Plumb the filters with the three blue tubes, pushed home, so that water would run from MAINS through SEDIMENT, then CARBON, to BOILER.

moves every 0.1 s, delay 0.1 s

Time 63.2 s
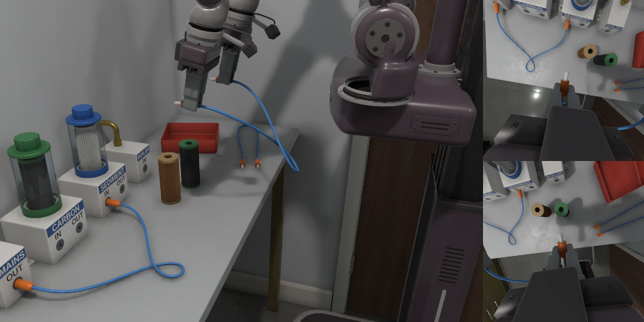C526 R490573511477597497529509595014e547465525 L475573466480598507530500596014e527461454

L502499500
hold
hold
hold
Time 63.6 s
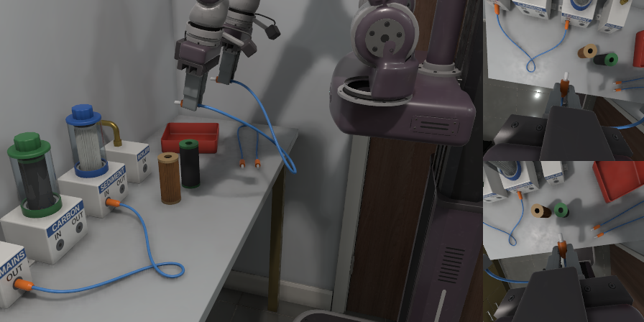C526 R490573512476597498530510595014e548465525 L475573466480598506530500595014e527461454

hold
hold
hold
hold
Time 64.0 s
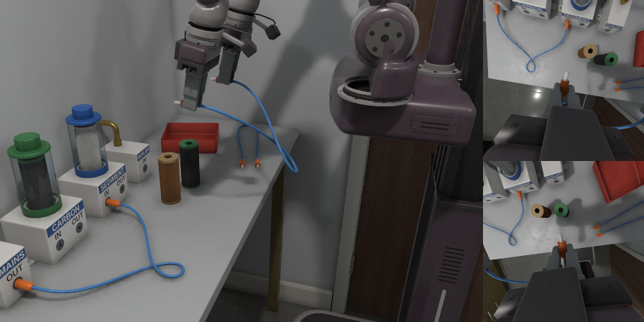C526 R490573512477597497530510595014e548465525 L475573466480598506530500595014e527461454

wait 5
B501500500
B509500500
B522499500
B531499500
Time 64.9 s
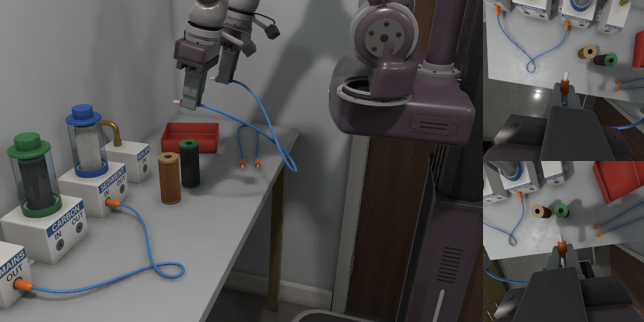C526 R489573512476597498530510595014e546465525 L474573467480598507530500595014e526461454

R494502503499500499500 L494502503500500499500 B529499500
B517500499
R503498499
hold
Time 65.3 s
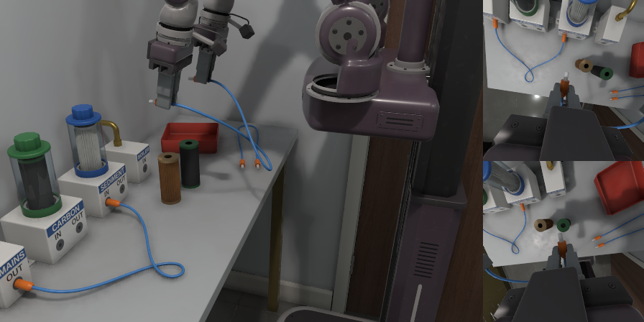C526 R476574517478597497530510595014e536465529 L461575471481598506530500595014e515461458

L510495497
hold
hold
hold
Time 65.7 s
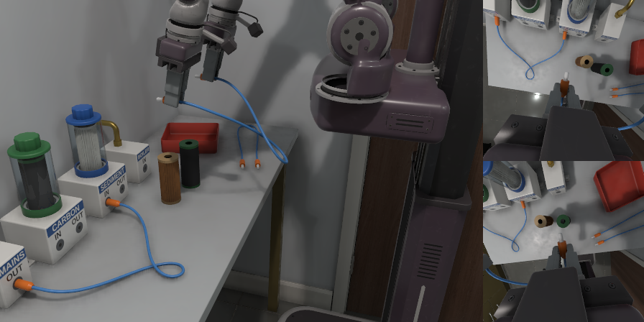C526 R480573515476597497530510595014e537465528 L465573470480598507530500595014e516461457

hold
hold
hold
hold
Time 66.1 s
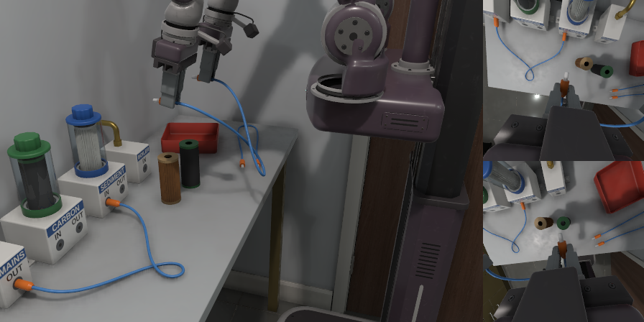C526 R479573515477597497530510595014e536465529 L464573470480598507530500595014e516461457

hold
hold
hold
hold
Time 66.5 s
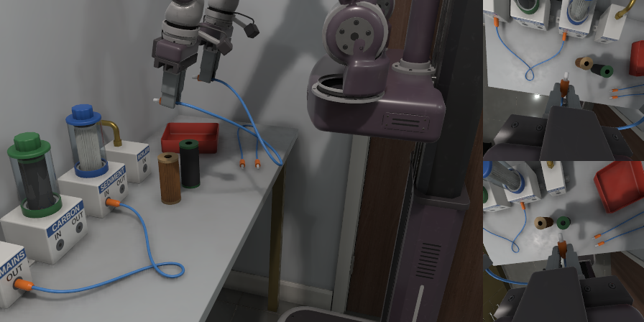C526 R479573515477597497530510595014e536465529 L464573470480598507530500595014e516461457

hold
hold
hold
hold
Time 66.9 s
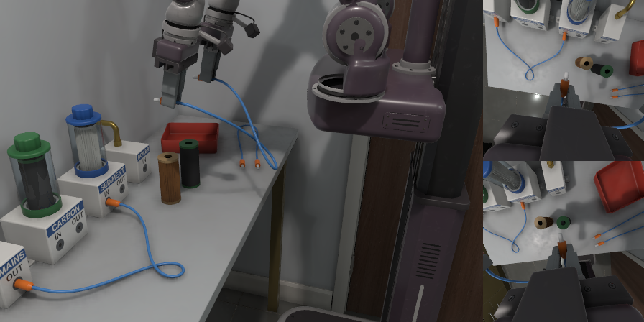C526 R479573515477597497530510595014e536465529 L464573470480598507530500595014e516461457

hold
hold
hold
hold
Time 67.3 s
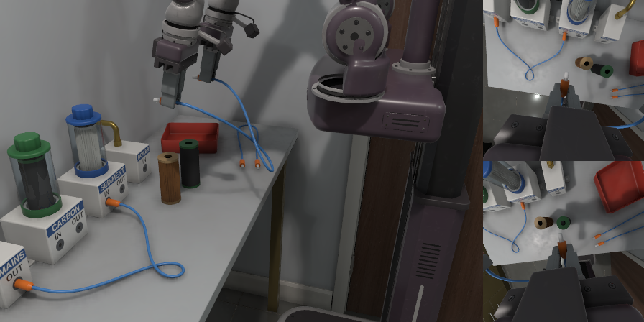C526 R479573515477597497530510595014e536465529 L464573470480598507530500595014e516461457

hold
hold
hold
hold
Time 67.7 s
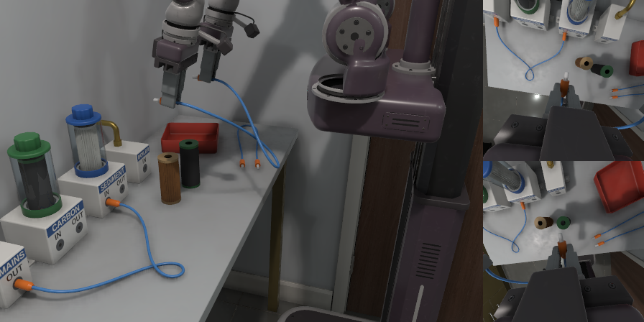C526 R479573515477597497530510595014e536465529 L464573470480598507530500595014e516461457

hold
hold
hold
hold
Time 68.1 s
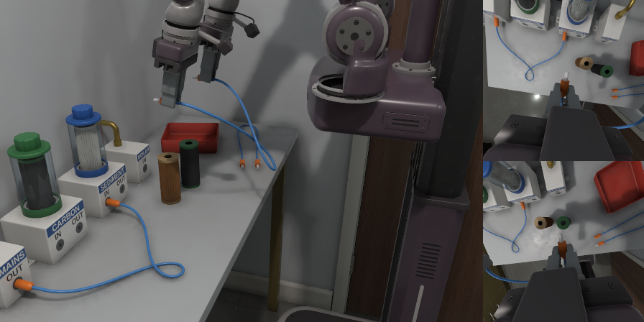C526 R479573515477597497530510595014e536465529 L464573470480598507530500595014e516461457

hold
hold
hold
hold
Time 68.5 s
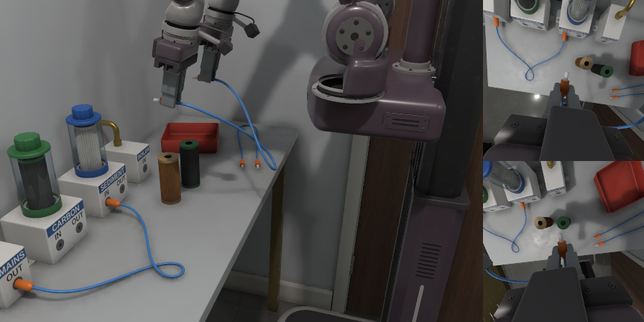C526 R479573515477597497530510595014e536465529 L464573470480598507530500595014e516461457

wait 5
R500500500 L500500500
R497503499 L496503495500502500500
R492507497500499500500 L491507489500504500500
R485513494500498500500 L484513482500507500500
R480519492500497500500 L478519475499510501500
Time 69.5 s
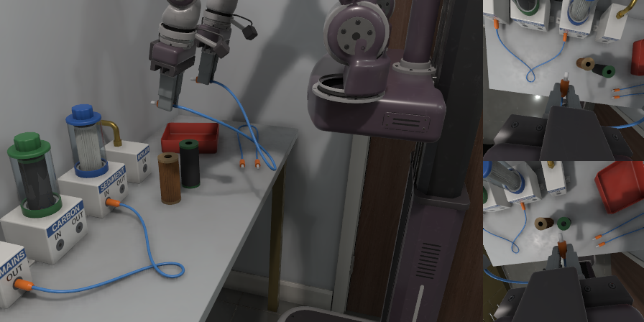C526 R477575515477597497529510595014e534467528 L462575468481598507533499594014e513462456

R476524490500497501500 L472524468499512501500
R473526489500497501500 L469526465499513501500
R472527489500497501500 L468527464500513501500
R472528490500497501500 L469528465500513501500
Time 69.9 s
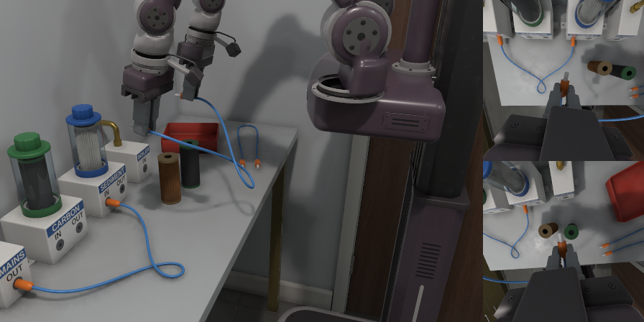C526 R467585511477597496526510596014e523476525 L450585456482598511548499588014e500471450

R473533493499497501500 L469532470499513501500
R474537496499497501500 L471537476499511501500
R477543503 L475544487499508501500
R481547508500498501500 L480547497499506501500
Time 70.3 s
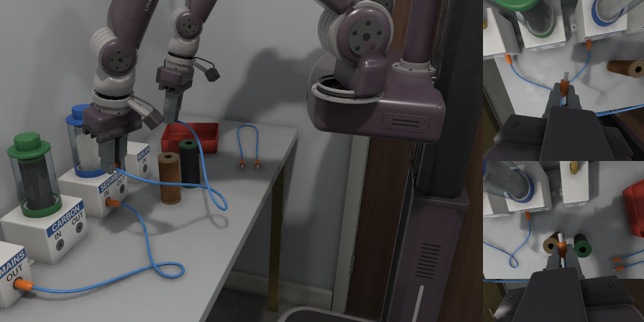C526 R455599508478597495522510597014e512491522 L437599443484598514563499578014e486486441

R486548512 L486547506
R489547515 L490546512
R492544516 L493544515
R493542515 L493542515
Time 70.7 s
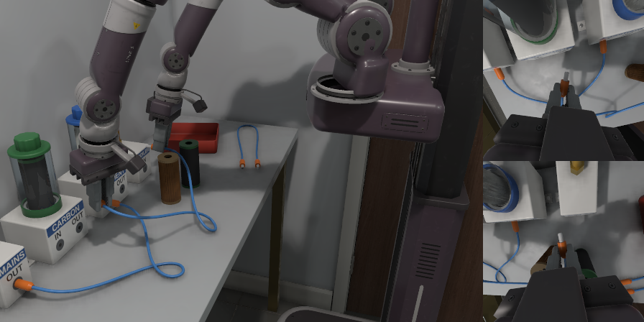C526 R447619512478597495520510598014e503508523 L430619444485598514567499574014e476504440

R495536513500501501500 L494536513500496501500
R496528511500503501500 L495528510500490501500
R499516509500504501500 L498516506500485501500
R502507506500504501500 L500507502500482501500
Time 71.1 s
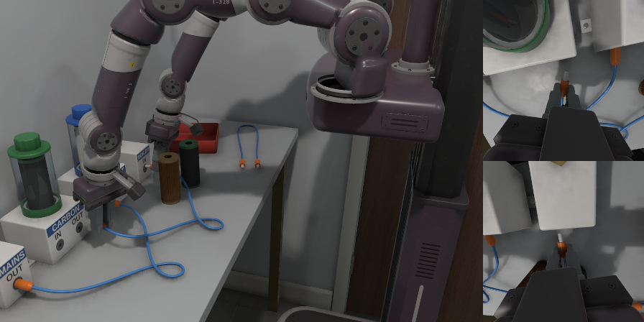C526 R444634517477597495522510597014e499523526 L426635449484598513562500579014e472518444

R503502504500505501500 L501502500500481501500
R503501504500505500500 L500501500500482500500
R502501503 L500501500500486500500
R502501503500502500500 L501501500500490500500
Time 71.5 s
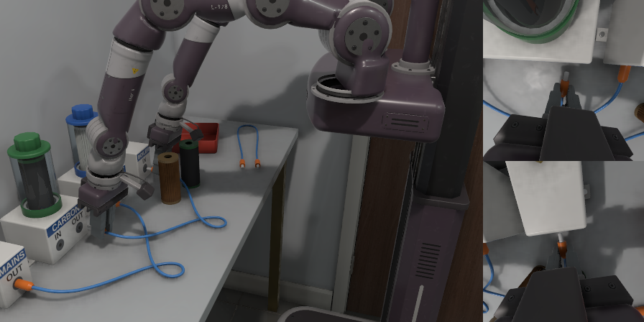C526 R445637519476597497528510595014e499525527 L426637449480598508539500592014e471520446

R501500502 L500500501500495500500
R500499501 L499498501
R499499501
L500499501
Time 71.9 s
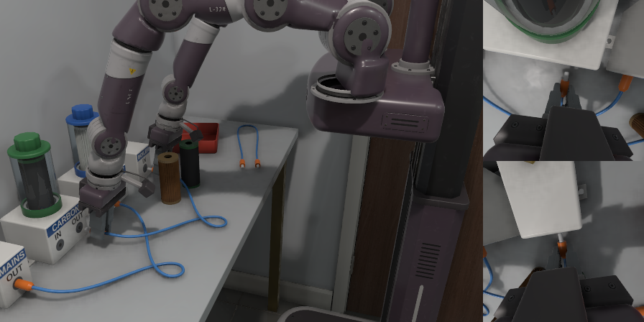C526 R445637520476597497530510595014e499525527 L425638449480598506530500595014e471520447

hold
hold
hold
R501498501 L500498501500499500500
L499499501499499499500
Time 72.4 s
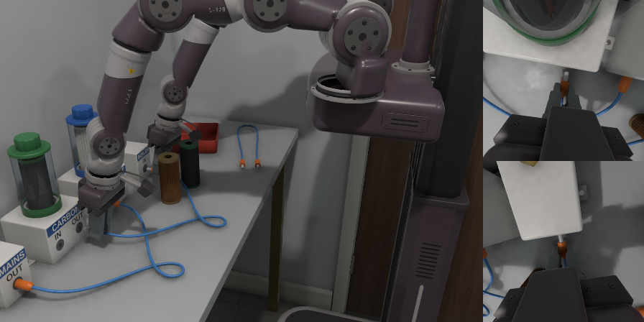C526 R444637520476597497530510595014e499525527 L425638449480598507531500595014e470521447

R500498502 L496499502
R498498502 L493499503
R496499502 L492499503
R495499502 L493499503
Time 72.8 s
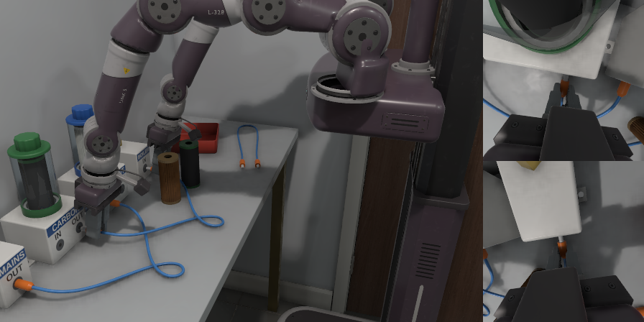C526 R444637520476597497530510595014e499525527 L423638450481598505530500595014e470522448

R494499503 L493498503
R493499503 L491499503
L493500503
hold
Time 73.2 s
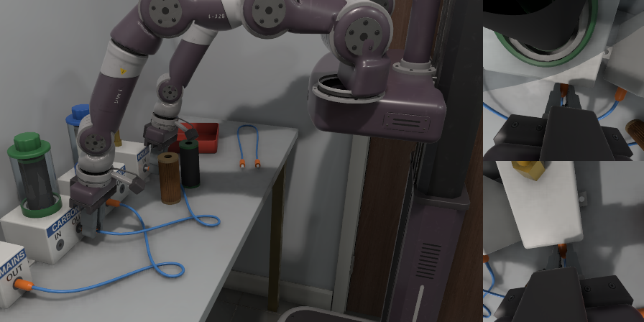C526 R442637521477597497530510595014e498528528 L420638451481598506530500595014e470523448

L498500501
hold
R496499502 L498500501
R493499503 L495500502
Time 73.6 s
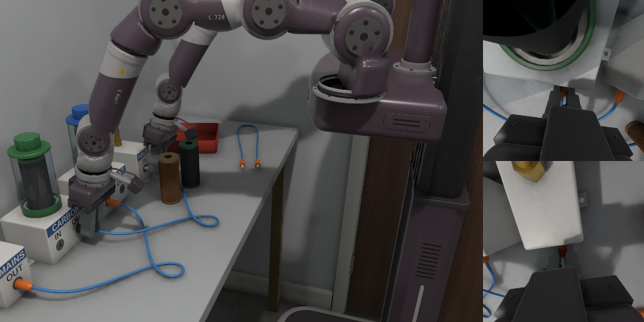C526 R442637521477597497530510595014e498528528 L420638451481598506530500595014e470524448

R490499504 L491500503
R488499504 L489500504500500501500
R486499504 L486500505
R483499505 L483500505
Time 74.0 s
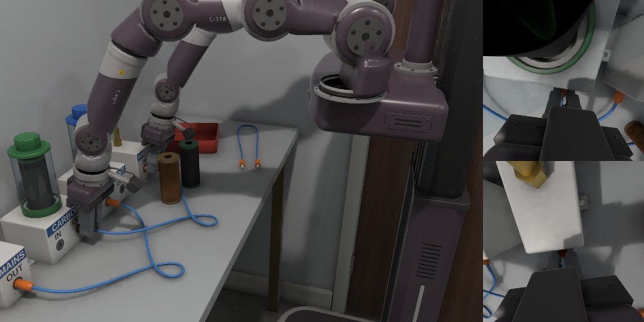C526 R441637522478598497530510595014e498530529 L419638451482598506530500596014e469525449

R481499506 L482500506
R481499506 L483500505
R482499505 L482500506
hold
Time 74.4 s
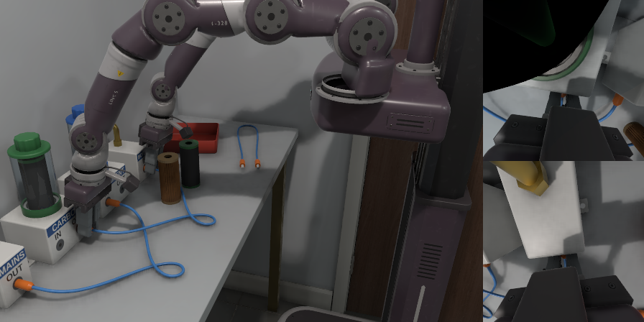C526 R439637522479598497530509595014e498532530 L418638452483598505530500595014e469527449

hold
R487499503 L488500504
R493499502 L493500502
R498499501 L498500501
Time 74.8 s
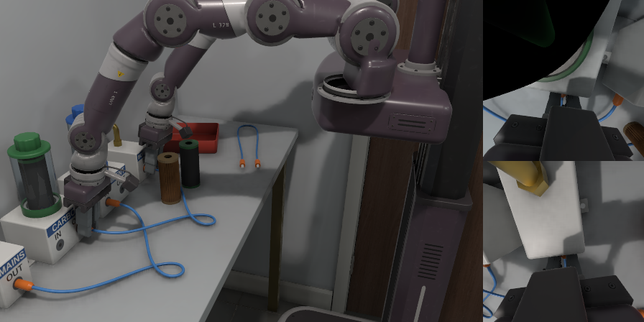C526 R439637522480598497530509595014e498533530 L418638452484599505530500595014e469528449

R501499500 L502500500
R503499500 L503500500
R503499500 L503500500
hold
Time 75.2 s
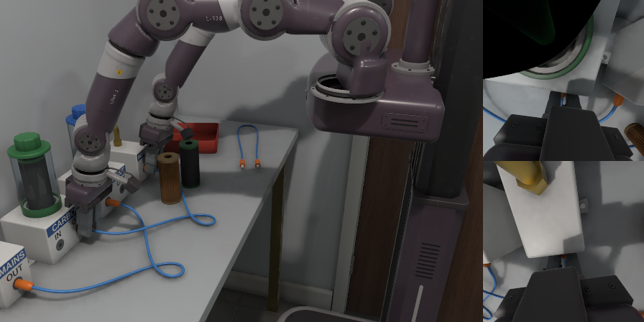C526 R439637522477597497530510595014e498529529 L418638452481598505530500595014e469524449

hold
L504500500
L505500500
L506500499
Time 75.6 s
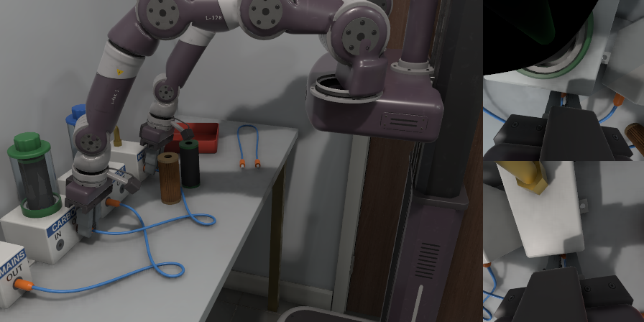C526 R439637522477597497530510595014e498529529 L418638452481598506530500595014e469524449

hold
hold
R503499500500500500522 L504499500500500500522
R501499500 L502499500
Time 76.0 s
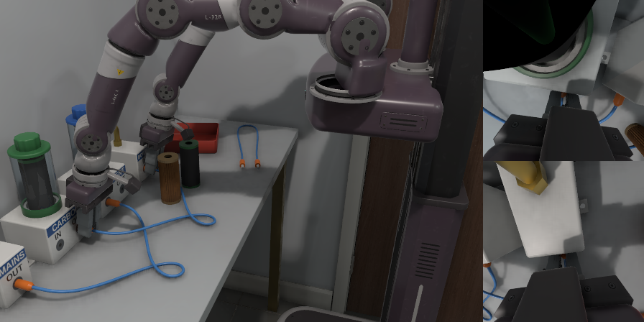C526 R439637522476597497530510595014e498528529 L418638452480598506530501595014e469524448

L499497501
R500497502500500500504 L500497501500499501504
R502491502 L502491501
R505482502 L505483500
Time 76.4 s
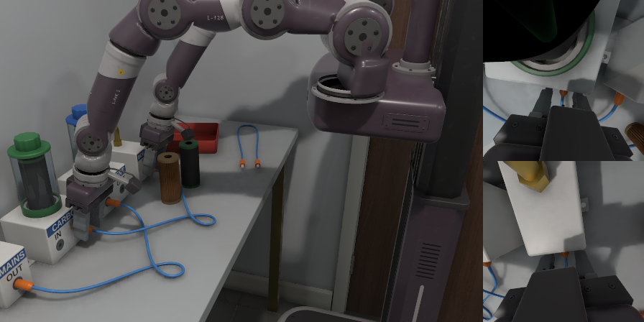C526 R439637522477597497530510595040e498529529 L419638451480598506529500596040e470524448

R510472503500498500500 L508473500500496499500
R513466505500495500500 L512467502500490498500
R516465509500488500500 L517468506500479498500
R519468513501482500500 L522474511500469497500
